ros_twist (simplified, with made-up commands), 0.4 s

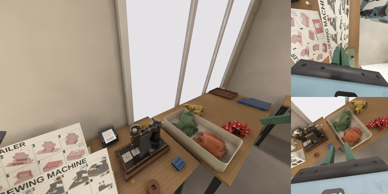R 376 -409 1250, 66 17 -73, 24 -97 -1, 30. L 210 385 1169, 0 0 -100, -97 -22 0, 3. Base. Camera 115 2 1465, 89 2 -45, 2 -100 0

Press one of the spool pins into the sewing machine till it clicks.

right_twist: {linear: {x: 0.000, y: 0.000, z: 0.000}, angular: {x: 0.00, y: 0.00, z: 0.00}}
right_gripper: {position: 0.030}
left_twist: {linear: {x: 0.151, y: -0.220, z: 0.026}, angular: {x: 0.01, y: 0.00, z: -0.38}}
left_gripper: {position: 0.000}
cmd_vel: {linear: {x: 0.000, y: 0.000}, angular: {z: 0.000}}
